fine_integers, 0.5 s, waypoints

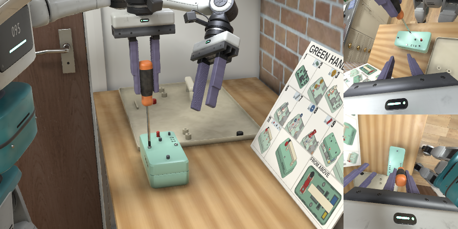R 392 87 210, 0 0 -100, -96 -28 0, 29. L 517 156 145, -20 -62 -75, -62 68 -40, 46. Base. Camera 529 -1031 574, -7 93 -36, 100 6 -3
39200,8726,21002,25108,-18845,38,2883,51654,15621,14517,7861,-24922,7962,4640,0,0,0

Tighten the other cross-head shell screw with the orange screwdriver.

39219,8681,21498,30889,-5603,35,82,51669,15592,14541,7861,-24924,7961,4640,3,0,3
